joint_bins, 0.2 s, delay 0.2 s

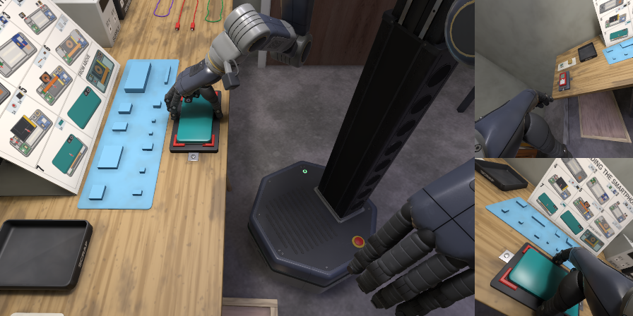R joints -15 2 -16 121 -31 -99 47, 389 -129 881, 1 0 -100, 89 -46 1, 92, tips 15 -7 124, 24 100 126, 6 100 126, -10 40 65, -22 39 60. L joints -95 -67 145 125 79 -114 19, 334 359 1116, 0 0 -100, -100 0 0, 96, tips 15 12 123, 21 -106 124, 4 -106 125, -13 -107 122, -28 -104 102. Torso joints 588. Base. Camera 536 389 1420, -26 -53 -81, -89 45 -1

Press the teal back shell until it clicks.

122 132 124 136 128 108 130 247 128 128 128 128 128 128 128 128 128 128 128 128 128 128 128 128 128 128 128 128 128 128 255 128 128 128 128 128 128 128 128 128 128 128 128 128 128 128 128 128 128 128
